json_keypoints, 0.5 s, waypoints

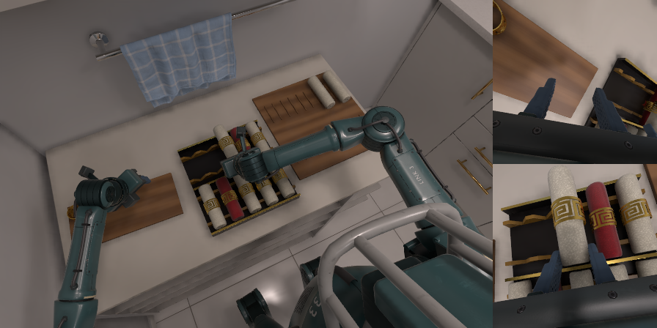R 553 19 92, 57 0 -82, -1 -100 0, 38. L 576 310 121, 35 -25 -90, 22 -92 33, 55. Base. Camera 168 171 893, 40 -20 -90, -44 -90 0
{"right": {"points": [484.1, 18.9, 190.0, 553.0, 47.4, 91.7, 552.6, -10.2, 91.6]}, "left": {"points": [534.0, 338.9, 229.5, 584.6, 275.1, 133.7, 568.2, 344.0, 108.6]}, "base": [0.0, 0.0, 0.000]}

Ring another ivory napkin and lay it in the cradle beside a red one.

{"right": {"points": [485.7, 20.3, 187.7, 555.5, 42.5, 89.8, 554.6, -4.1, 89.7]}, "left": {"points": [533.7, 341.4, 229.0, 585.4, 279.1, 132.8, 569.2, 348.4, 108.6]}, "base": [-0.1, 0.2, 0.000]}
